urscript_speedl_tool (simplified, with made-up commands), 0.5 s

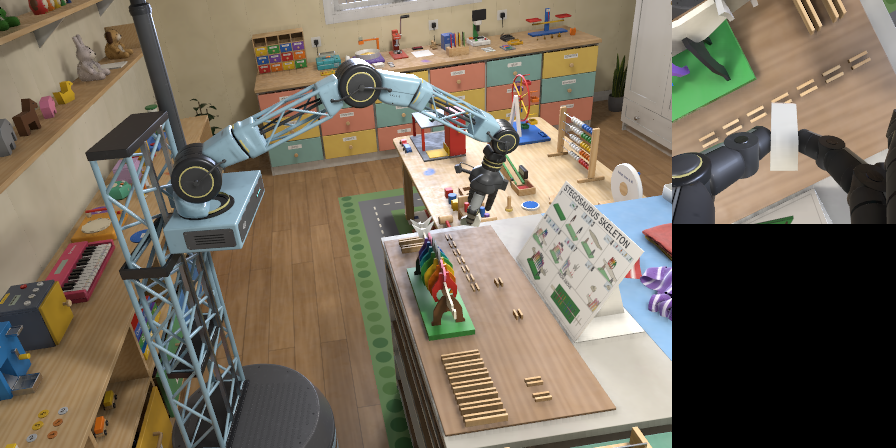R 330 887 1559, -29 95 8, 43 6 90, 15, tips 0 -21 175, 30 102 174, 0 18 178, -30 98 175. Camera 1071, -6 48 87, 99 12 0

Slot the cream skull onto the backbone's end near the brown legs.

speedl(in_tool([0.010, -0.142, -0.048, 0.33, -0.04, -0.62]), a=5)
rq_move(254)
set_thumb([0.000, 0.000, 0.000])
set_index([0.000, 0.000, 0.000])
set_middle([0.000, 0.000, 0.000])
set_ring([0.000, -0.005, 0.003])
